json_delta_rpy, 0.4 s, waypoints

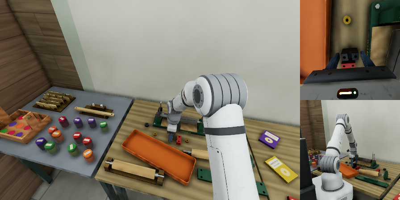R 518 300 39, 0 -1 -100, 98 22 0, 67. Camera 1 188 728, 69 34 -63, 44 -90 0

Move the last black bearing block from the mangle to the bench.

{"arm": {"position": {"x": 0.2, "y": 0.1, "z": 9.9}, "grip": 0.66}}
